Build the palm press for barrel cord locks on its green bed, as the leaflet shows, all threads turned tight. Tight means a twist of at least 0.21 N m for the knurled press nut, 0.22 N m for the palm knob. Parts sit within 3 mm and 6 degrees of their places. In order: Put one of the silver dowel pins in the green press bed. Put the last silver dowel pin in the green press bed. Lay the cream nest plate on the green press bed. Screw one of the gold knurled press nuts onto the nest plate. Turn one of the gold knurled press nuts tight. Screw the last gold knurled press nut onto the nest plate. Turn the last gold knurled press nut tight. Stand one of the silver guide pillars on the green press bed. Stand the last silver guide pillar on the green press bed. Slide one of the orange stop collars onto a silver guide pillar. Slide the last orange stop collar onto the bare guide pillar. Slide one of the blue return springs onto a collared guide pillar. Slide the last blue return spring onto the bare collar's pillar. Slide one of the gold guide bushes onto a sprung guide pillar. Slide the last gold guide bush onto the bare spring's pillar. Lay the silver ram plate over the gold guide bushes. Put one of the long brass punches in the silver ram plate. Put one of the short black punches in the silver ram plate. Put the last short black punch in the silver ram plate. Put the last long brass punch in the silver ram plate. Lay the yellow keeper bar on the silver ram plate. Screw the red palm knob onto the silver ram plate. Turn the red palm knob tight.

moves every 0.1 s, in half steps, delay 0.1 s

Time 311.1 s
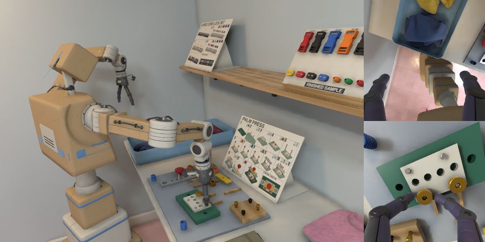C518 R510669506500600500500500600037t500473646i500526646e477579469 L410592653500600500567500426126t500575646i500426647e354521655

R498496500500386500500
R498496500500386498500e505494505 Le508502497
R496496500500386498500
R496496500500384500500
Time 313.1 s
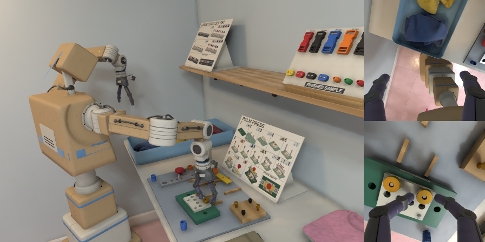C518 R510669506500600500571500429037t500473646i500526646e478578470 L410592653500600500567500426126t500575646i500426647e355521655

Rt500505500i500496500
R498498500502502500500
R498498502502506500500t500505500i500496500
R496498502500514500500t500505500i500496500
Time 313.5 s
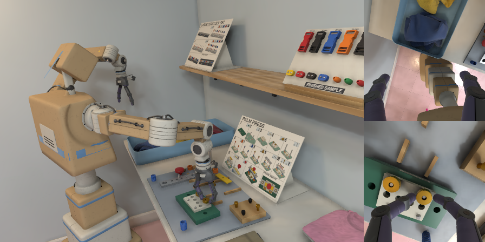C518 R510669506500600500570501429030t500477646i500523646e478578470 L410592653500600500567500426126t500575646i500426647e355521655

R496496502500550498500t500505500i500496500
R498496500500590498500t500503500i500496500
R498498498500610500500t500505498i500492498
R498498498500614500500t500510495i500484494
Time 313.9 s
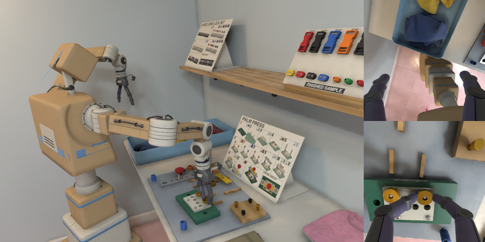C518 R510669506500600500542500409025t500480647i500522647e478578470 L410592654500600500567500426126t500575646i500426647e355521655

R496498500500616500500t500516493i500478490
R496496500500614500500t500515494i500479491
R496496500500616500500t500515494i500478491
R498496500500618500500i500479492
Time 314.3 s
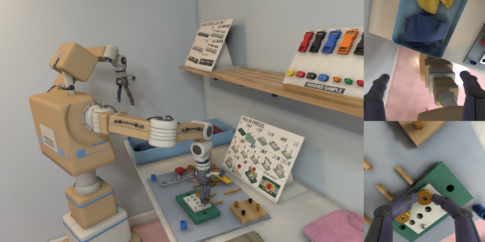C518 R510670506500600500463500407022t500481645i500520646e478579470 L410592653500600500567500426126t500575646i500426647e355521655

R496496500500616500500
R496496500500614500500
R496496500500616500500e507496505
R496496502500614500500
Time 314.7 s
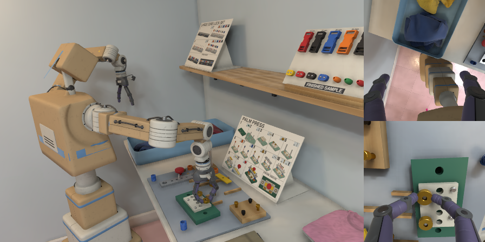C518 R510670506500600500406500466022t500481645i500520646e478579469 L410592653500600500567500426126t500575646i500426647e354521655

R496496502500616500500
R496496502500616500500
R498496502500616500500
R498496502500616500500
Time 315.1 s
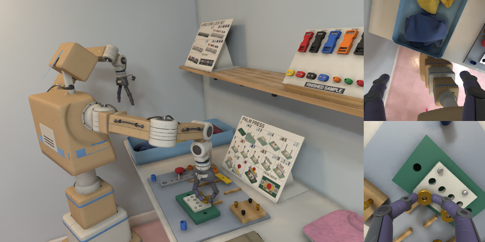C518 R510670506500600500417500555022t500481646i500519646e478579470 L410592653500600500567500426126t500575646i500426647e355521655

R498496502500616500500
R498496502500616500500
R498496502500614500500
R498496502500616498500
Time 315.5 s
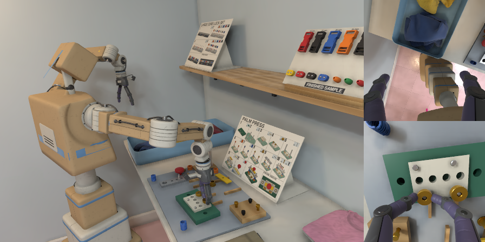C518 R510670506499600499484501599022t500481646i500519646e478579470 L410592653500600500567500426126t500575646i500426647e355521655

R498496502500616498500
R498496502502616500500
R498496502502616500500
R498496500500616500500
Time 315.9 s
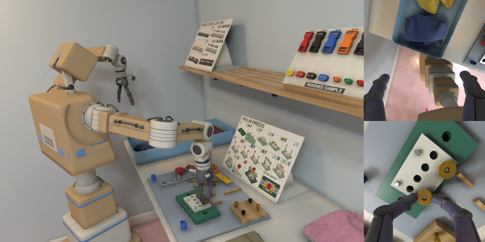C518 R510670506499600500562500578022t500481646i500519646e478580470 L410592653500600500567500426126t500575646i500426647e355521655

R498496500500614498500e502494504 Le504502498
R498496500500616498500
R498496500500616500500
R498496500500606500500
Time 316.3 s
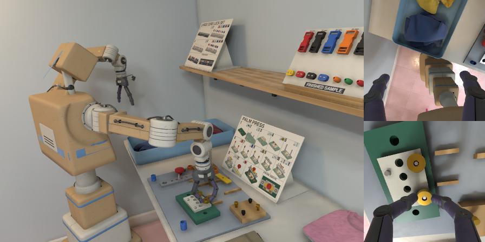C518 R510670506500600500600500507022t500481646i500519646e478579470 L410592654500600500567500426126t500575646i500426647e355521655

R498496500500568500500
R498496500500528498500
hold
R498496500500500500500
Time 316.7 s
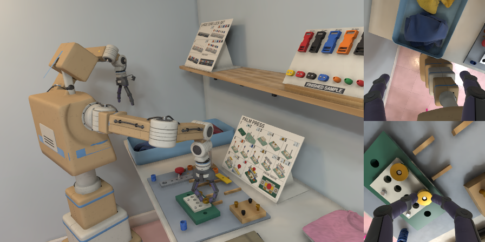C518 R510670506500600500594500467022t500481646i500519646e478579470 L410592653500600500567500426126t500575646i500426647e355521655

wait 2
Rt500512496i500484494
Rt500504499i500494499
R498496500500496500500t500499500i500501500
R498496500500486500500t500497500i500503500
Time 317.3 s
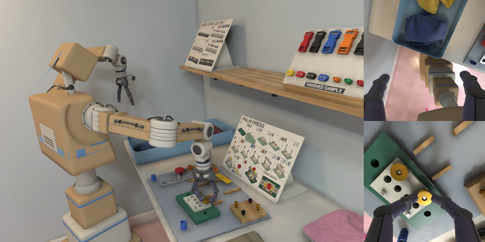C518 R510670506500600500594500467023t500480646i500520646e478579470 L410592653500600500567500426126t500575646i500426647e355521655

R498496500500450500500t500495500i500505500
R496496500500412498500t500494500i500506500
R496496499500390500500i500504500
R496496499500388500500t500498500
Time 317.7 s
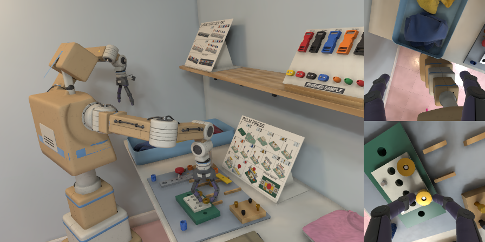C518 R510670506500600500600500491030t500476646i500523646e478579470 L410592653500600500567500426126t500575646i500426647e355521655

R498496500500388500500
R498496500500386500500
R498496500500388500500
R496498500500388500500
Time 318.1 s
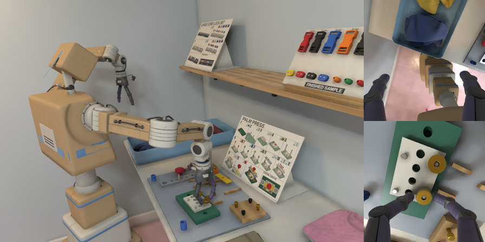C518 R510670506500600500568500573037t500473646i500526646e478579470 L410592653500600500567500426126t500575646i500426647e355521655

R496498500500384500500
R496496500500386500500
R498496500500388500500
R498496500500386500500
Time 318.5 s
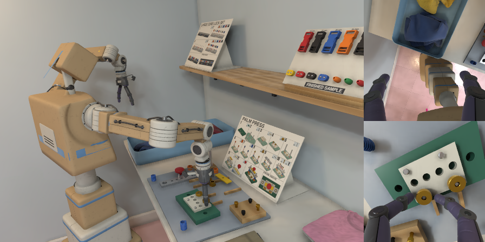C518 R510670506500600500494500600037t500473646i500526646e478579470 L410592653500600500567500426126t500575646i500426647e355521655

R498496500500386500500e504496503
R498496500500386500500
R498496500500388498500
R496496499500388498500
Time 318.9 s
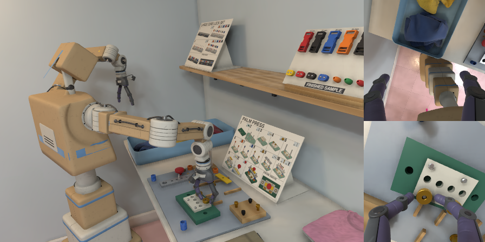C518 R510669506500600500423500563037t500473646i500526646e478579470 L410592653500600500567500426126t500575646i500426647e355521655

R496496499500386500500
R496496500500386500500
R498496500500386500500
R498496500500388500500
